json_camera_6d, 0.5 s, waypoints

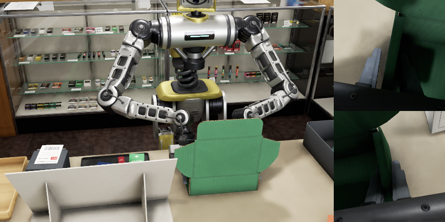R 70 231 1239, 7 99 -9, -99 6 -11, 9. L 295 227 1269, 16 99 -5, -99 16 -4, 26. Base. Camera 818, 0 -88 -47
{"right": {"position": [0.070, 0.231, 1.239], "rotation": [0.104, -0.097, -0.990, -0.992, 0.058, -0.110], "gripper": 0.009}, "left": {"position": [0.295, 0.227, 1.269], "rotation": [0.035, -0.057, -0.998, -0.986, 0.160, -0.044], "gripper": 0.026}, "base": [0.000, 0.000, 0.000]}

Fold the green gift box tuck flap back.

{"right": {"position": [0.069, 0.234, 1.240], "rotation": [0.106, -0.094, -0.990, -0.992, 0.057, -0.112], "gripper": 0.000}, "left": {"position": [0.294, 0.219, 1.264], "rotation": [0.053, -0.085, -0.995, -0.996, 0.065, -0.059], "gripper": 0.023}, "base": [0.000, 0.000, 0.000]}
